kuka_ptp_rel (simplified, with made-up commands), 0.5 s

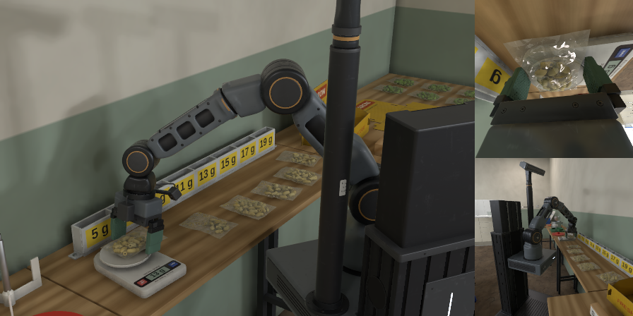R joints -68 33 92 11 50 119, 224 493 50, -10 16 -98, -84 -54 0, 94. Torso joints 386. Base. Camera -973 732 758, 85 -34 -39, -37 -93 0

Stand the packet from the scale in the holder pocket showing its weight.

PTP_REL {A1 7.25, A2 -3.06, A3 10.30, A4 33.54, A5 -7.13, A6 -33.20}
